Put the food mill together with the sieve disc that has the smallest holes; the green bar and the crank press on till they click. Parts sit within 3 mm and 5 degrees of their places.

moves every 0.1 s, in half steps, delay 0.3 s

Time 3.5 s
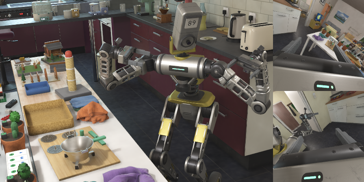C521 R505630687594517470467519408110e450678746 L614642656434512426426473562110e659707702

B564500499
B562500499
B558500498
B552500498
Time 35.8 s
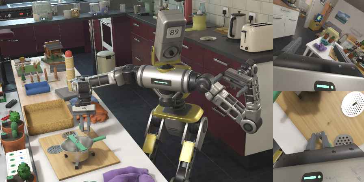C521 R428706652501594466400500498019e410676738 L587642606433512427427473562110e633707652

R494460412500518502500
R494478404500518500500
R494492398498518500500
R494500398498516502500
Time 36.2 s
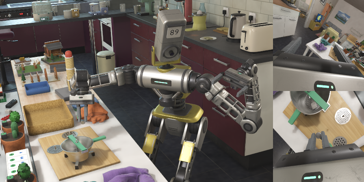C521 R427689641497594466400500510019e412671721 L587642606433512427427473562110e633707653

R492504402498514502500
R492506412498512502500
R494514440
R496518468498504500500
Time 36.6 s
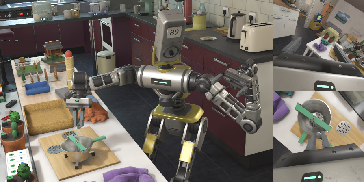C521 R425686617492594468403500524019e423665697 L587642606433512427427473562110e633707653

R497514488498502500500
hold
R500502500
hold
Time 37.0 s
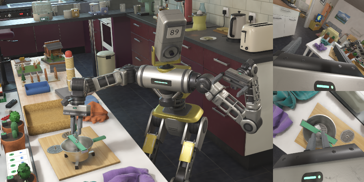C521 R424688606490594468404500529019e428664691 L587642606433512427427473562110e633707653

hold
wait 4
R500510500
R502518500
R502522500
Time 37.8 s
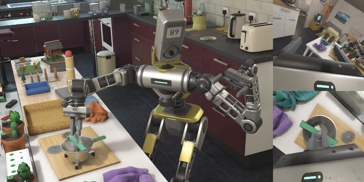C521 R424689606490594467404500529019e428664691 L587642606433512427427473562110e633707652

R500520500
R500520500
R500518500
R500522500
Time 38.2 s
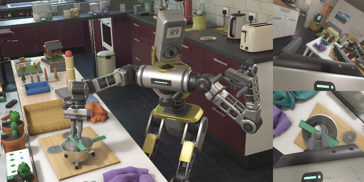C521 R424692606490594467404500529019e427666691 L587642606433512427427473562110e633707653

R500528500
hold
R500528500
hold
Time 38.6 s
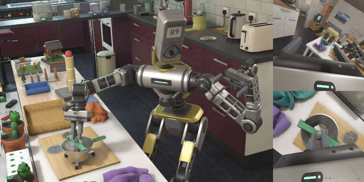C521 R424694606489594466404500529019e427667692 L587642607433512427427473562110e633707653

hold
R500522500
R500514500
R500508500
R500504500
R500502500
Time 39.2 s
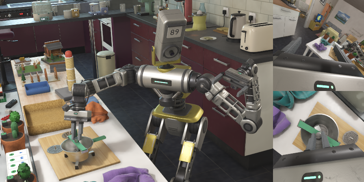C521 R424694606489593466404500529019e427667692 L587642607433512427427473562110e633707653

R500500500502500498517
hold
R500500500500500500500
hold
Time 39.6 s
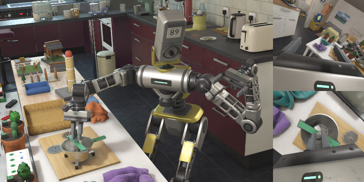C521 R424694606490594467404500529019e427667691 L587642606433512427427473562110e633707652

R500500500
hold
hold
R500486500
R500472500500500500508
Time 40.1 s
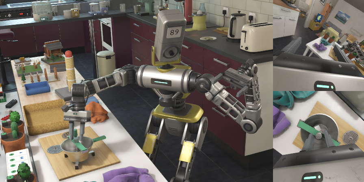C521 R424694606490594467404500529036e427667691 L587642606433512427427473562110e633707652

R500452500
R500434502498500502530
R507422512494500502500
R512424525490500505527
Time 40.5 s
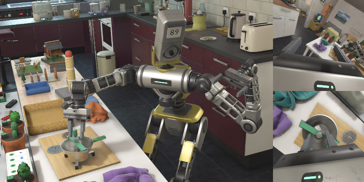C521 R424690606490594467404500529044e427665691 L587642606433512427427473562110e633707652

R517440541490500505500
R521458549490500505510
R517474541494500502500
R512486529498500500500
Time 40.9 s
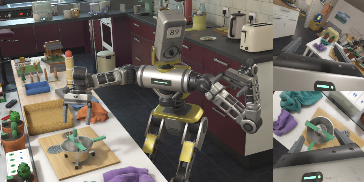C521 R426674609488592462404499529100e427658692 L587642606433512427427473562110e633707652

R507496514
R502500504500500500500
hold
hold
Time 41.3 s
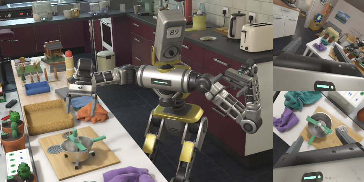C521 R429669617486590459404499529110e422658699 L587642606433512427427473562110e633707653

hold
hold
hold
hold
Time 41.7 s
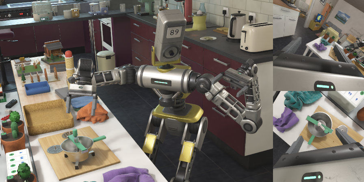C521 R429669618486590459404499529110e422658699 L587642606433512427427473562110e633707652

hold
hold
hold
hold
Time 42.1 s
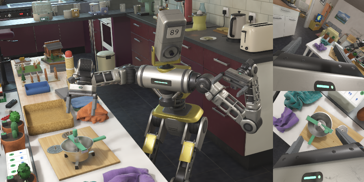C521 R429669618486590459404499529110e422658699 L587642606433512427427473562110e633707652

done
